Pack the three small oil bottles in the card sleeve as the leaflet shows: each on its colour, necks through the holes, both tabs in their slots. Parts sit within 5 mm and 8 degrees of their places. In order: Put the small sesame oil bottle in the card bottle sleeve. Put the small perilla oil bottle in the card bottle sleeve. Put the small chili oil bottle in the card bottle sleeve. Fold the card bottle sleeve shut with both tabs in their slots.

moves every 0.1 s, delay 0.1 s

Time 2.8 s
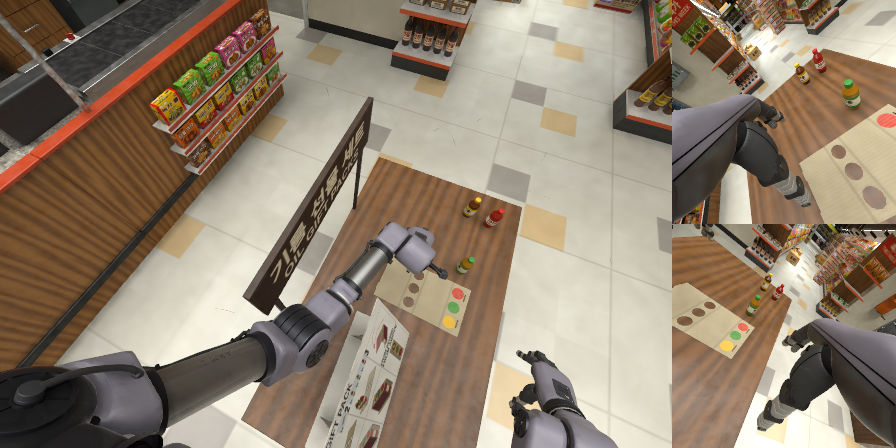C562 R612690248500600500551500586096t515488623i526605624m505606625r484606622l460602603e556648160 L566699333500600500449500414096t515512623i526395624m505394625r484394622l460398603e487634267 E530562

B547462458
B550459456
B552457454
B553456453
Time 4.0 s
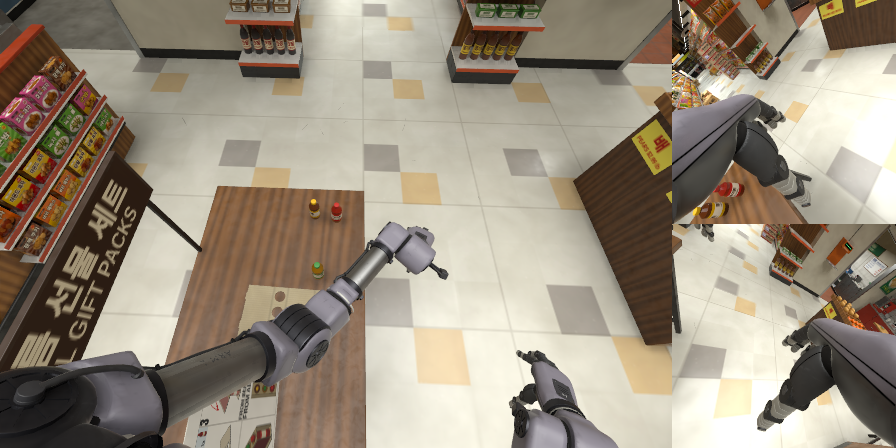C562 R612694249500600500551500586096t515488623i526605624m505606625r484606622l460602603e555652161 L566704335500600500449500414096t515512623i526395624m505394625r484394622l460398603e486638269 E530562

B530476473
B524481478
B518486484
B513490489
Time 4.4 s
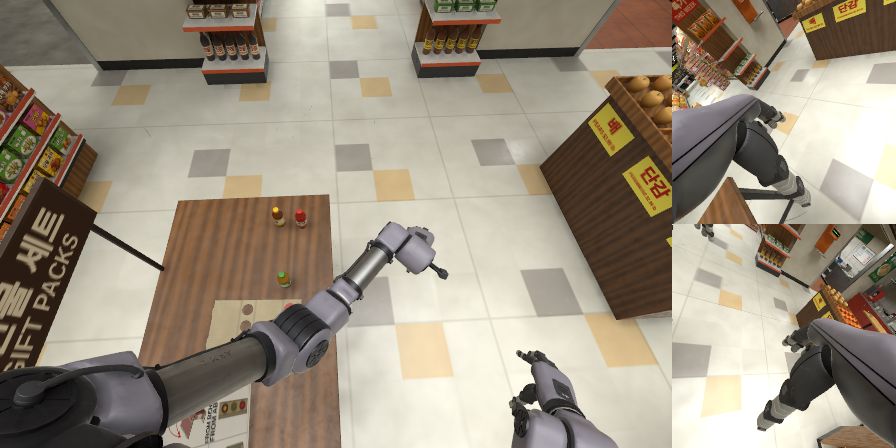C562 R610691245500600500550500587096t515488623i526605624m505606625r484606622l460602603e554649156 L563701330500600500450500413096t515512623i526395624m505394625r484394622l460398603e484635263 E530562

B506495495
hold
hold
hold
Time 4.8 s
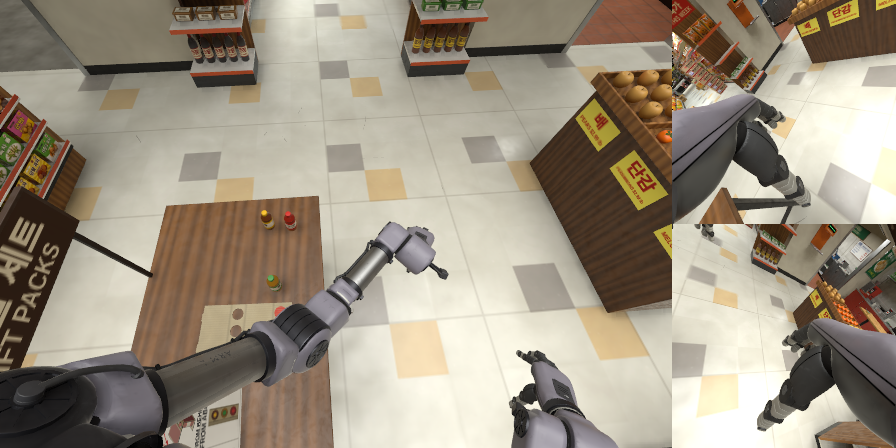C562 R609695248500600500549500587096t515488623i526605624m505606625r484606622l460602603e555653158 L561705332500600500451500413096t515512623i526395624m505394625r484394622l460398603e483639264 E530562

hold
hold
hold
R500503500e500503500 L500503500e500503500
R500510500e500510500 L500510500e500510500
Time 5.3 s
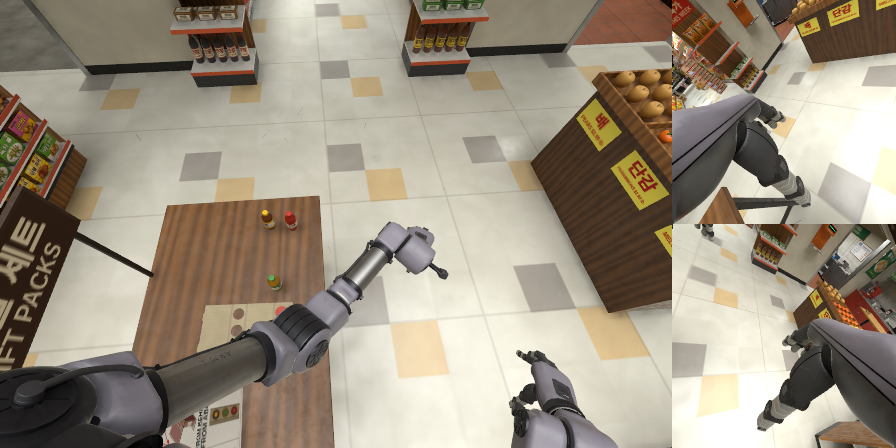C562 R609695248500600500549500587096t515488623i526605624m505606625r484606622l460602603e555653158 L561705332500600500451500413096t515512623i526395624m505394625r484394622l460398603e483639264 E530562

R500518500e500517500 L500518500e500517501
R500524500e499521501 L500524500e500520501
R500526500e498522501 L500526500e500520502
R500523500e499521500 L500523500e500520501
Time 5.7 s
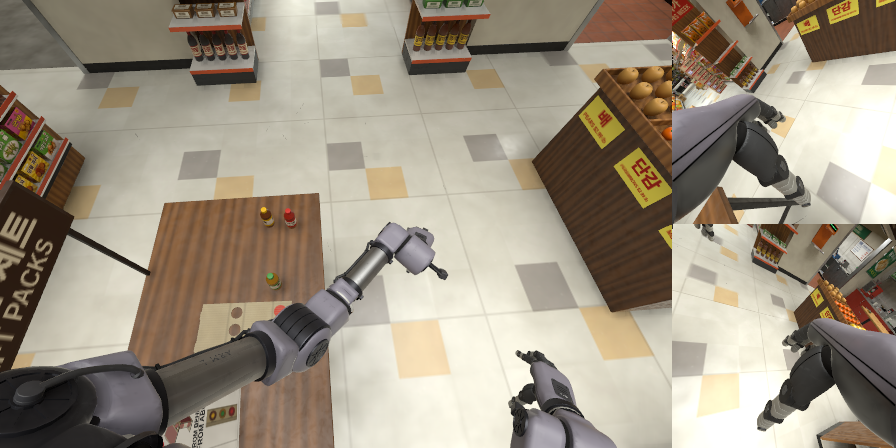C562 R609692247500600500549500587096t515488623i526605624m505606625r484606622l460602603e553649158 L562701331500600500451500413096t515512623i526395624m505394625r484394622l460398603e483634264 E530562

R500519500e501520499 L500519500e500521499
R500511500e503518498 L500512500e500521497
hold
hold
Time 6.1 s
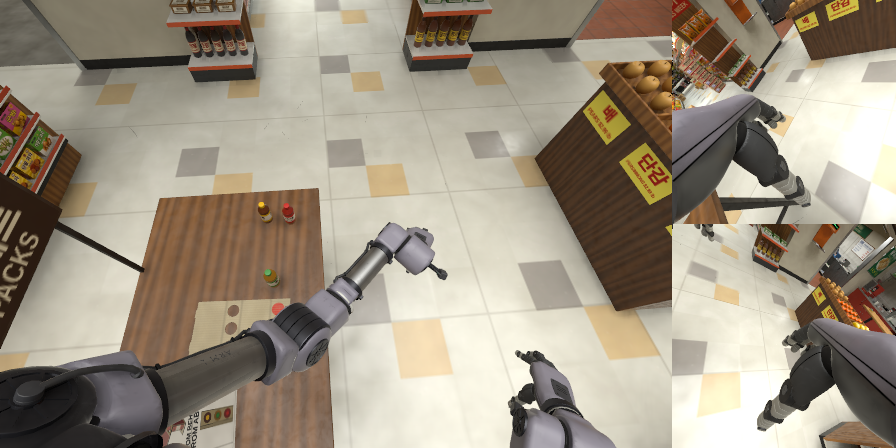C562 R606693248500600500551500586096t515488623i526605624m505606625r484606622l460602603e549650160 L560702333500600500449500414096t515512623i526395624m505394625r484394622l460398603e480636267 E530562

hold
hold
hold
hold
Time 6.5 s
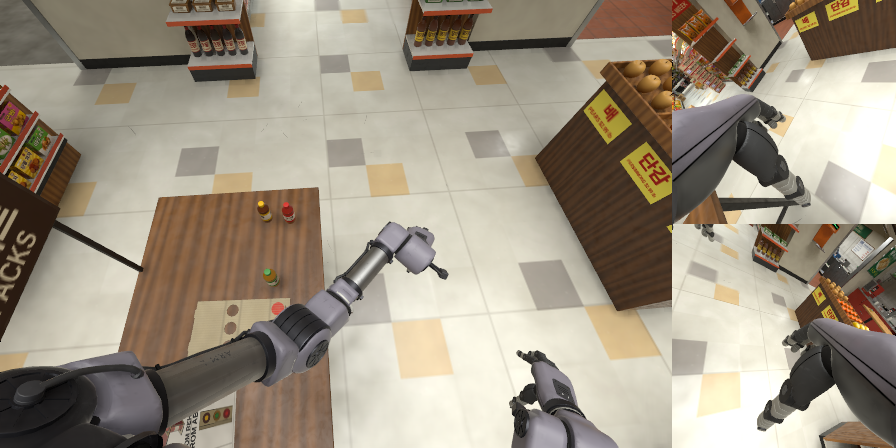C562 R611691252500600500550500587096t515488623i526605624m505606625r484606622l460602603e556649163 L564701337500600500450500413096t515512623i526395624m505394625r484394622l460398603e485635270 E530562

Lr500505501
Lr502528499l503515506
Lr505559477l510546501
Lr504559451l513562477
Lr502535447l509546453
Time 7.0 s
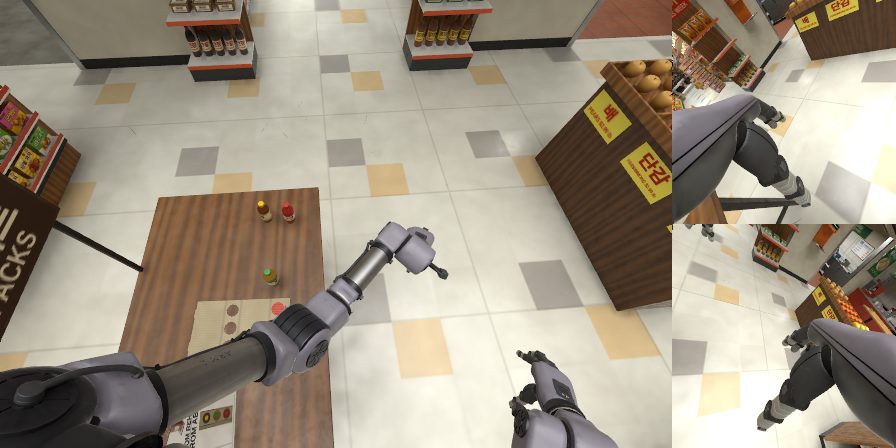C562 R611691252500600500550500587096t515488623i526605624m505606625r484606622l460602603e556649163 L564701337500600500450500413096t515512623i526395624m505394625r488440611l467430609e485635270 E530562

Ll503519459
Lr500501491
Lr500499497l500501494
Ll500500496
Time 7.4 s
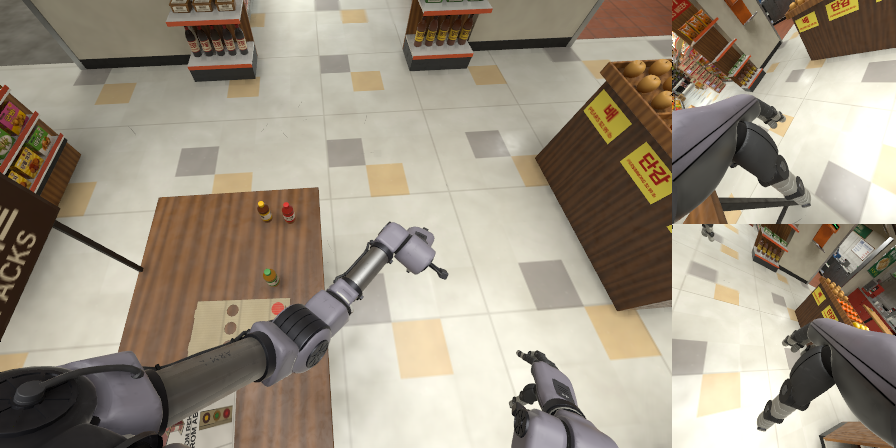C562 R611691252500600500550500587096t515488623i526605624m505606625r484606622l460602603e556649163 L564701337500600500450500413096t515512623i526395624m505394625r489461568l473463563e485635270 E530562

L497500505501499500500r500499498
L492501513504496499500
L485502523508493498500
L478502533511491497500
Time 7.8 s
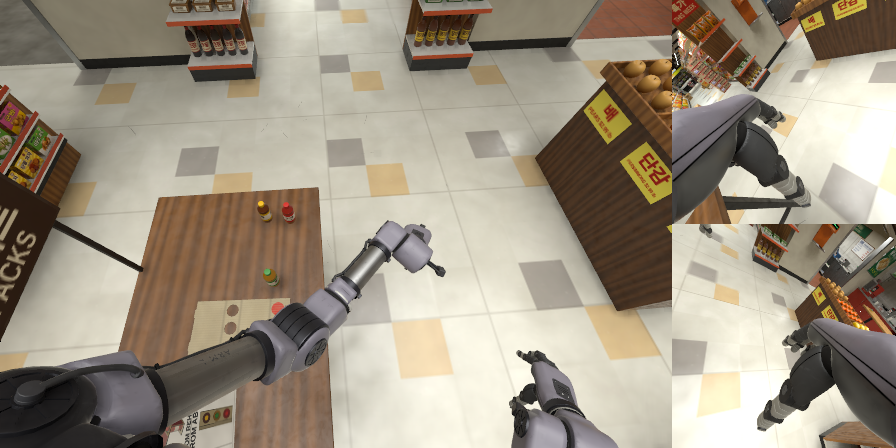C562 R611691252500600500550500587096t515488623i526605624m505606625r484606622l460602603e556649163 L562701341501600504454504411096t515512623i526395624m505394625r489460566l473463560e484635270 E530562

L471500542514490496500
L466497548517490495500
L460493552520490493500
L457488554522492491500
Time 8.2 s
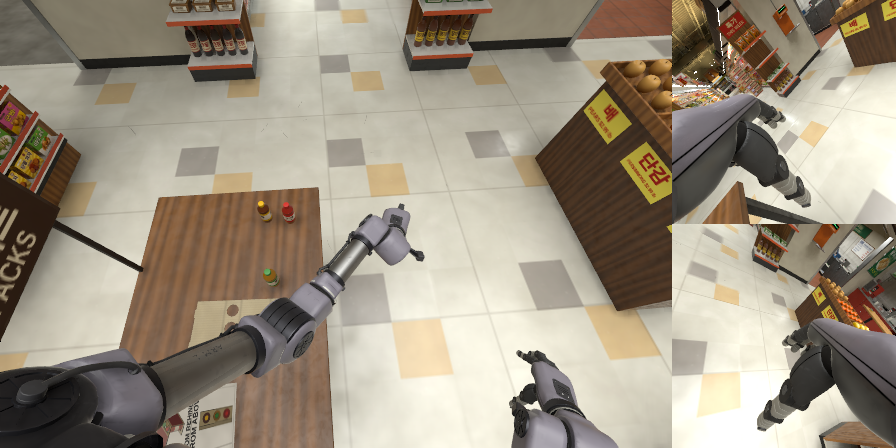C562 R611691252500600500550500587096t515488623i526605624m505606625r484606622l460602603e556649163 L548700361505596527469528409096t515512623i526395624m505394625r489460566l473463560e478638273 E530562

L455484553523495490500
L453479551524499490500
L454477544522504490500
L455477536519510491500
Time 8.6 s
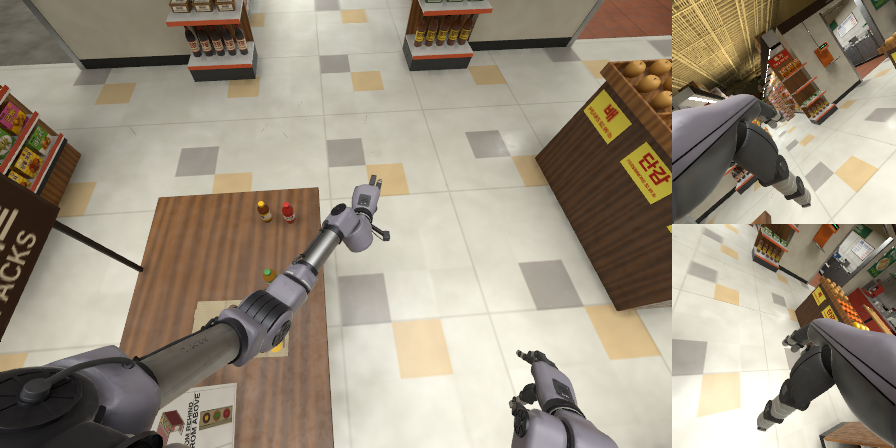C562 R611691252500600500550500587096t515488623i526605624m505606625r484606622l460602603e556649163 L529692385517580558479561423096t515512623i526395624m505394625r489460566l473463560e466641278 E530562

L457479527515514493500
L457484519510517496500e464503509
L457490512504520499500e463501508
L456496505497519502500e463499508
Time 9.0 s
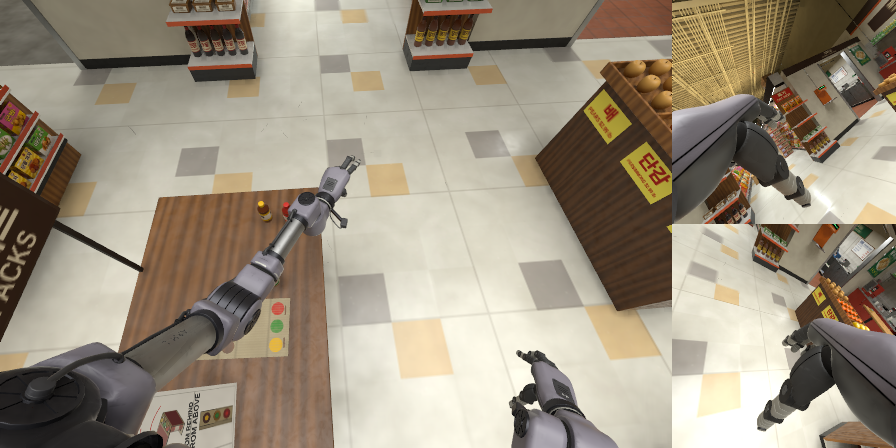C562 R611691252500600500550500587096t515488623i526605624m505606625r484606622l460602603e556649163 L511683396538565565470576442096t515512623i526395624m505394625r489460566l473463560e450643283 E530562

L451504500491517506500e462497508
L447508498486515510500e463495508
L443511496483510512500
L438511496481505514500
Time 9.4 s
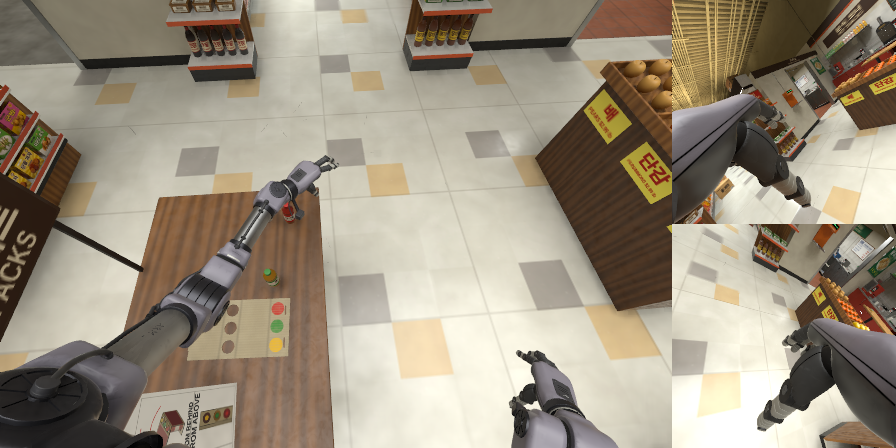C562 R611691252500600500550500587096t515488623i526605624m505606625r484606622l460602603e556649163 L489686395544579543447562442096t515512623i526395624m505394625r489460566l473463560e434642286 E530562

L437510495480500515500
L437507496481496516500
L439503496482493516500
L445499497485491514500
